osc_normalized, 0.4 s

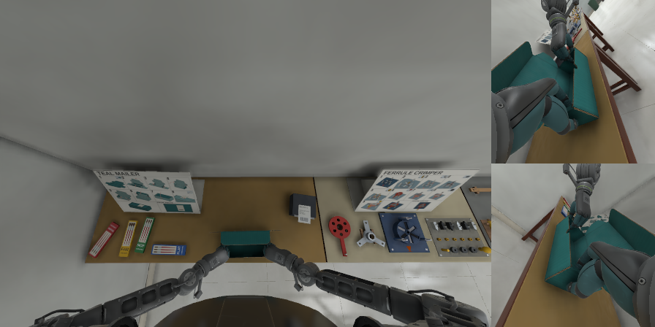R 130 -112 795, 35 14 -92, 22 95 23, 0, tips 12 33 124, 17 51 123, 6 46 60, -10 43 56. L 118 111 795, 36 -2 -93, -32 93 -14, 0, tips 10 -35 123, 17 -53 122, 6 -46 61, -10 -43 56. Base. Head 0 69. Camera 217 0 1696, 36 0 -93, 0 -100 0

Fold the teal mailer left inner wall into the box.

[0.000, 0.000, 0.000, 0.000, 0.000, 0.000, 1.00, 0.000, 0.000, 0.000, 0.000, 0.000, 0.000, 0.000, 0.000, 0.000, 0.000, 0.000, 0.000, 0.000, 0.000, 0.000, 0.000, 0.000, 0.000, 1.00, 0.000, 0.000, 0.000, 0.000, 0.000, 0.000, 0.000, 0.000, 0.000, 0.000, 0.000, 0.000, 0.000, 0.000, 0.000, 0.000, 0.000]
